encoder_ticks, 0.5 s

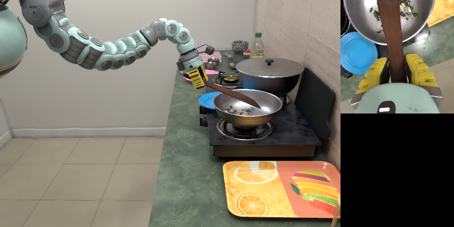R joints 46 17 -25 16 131 34 33, 693 -211 265, 19 -34 -92, -87 -49 0, 28. Torso joints 768. Camera -106 -995 670, 57 70 -43, 76 -65 -5
2572,2239,1761,2230,3535,2435,2421,28,768

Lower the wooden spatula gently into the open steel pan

2578,2234,1767,2221,3552,2421,2441,5,768
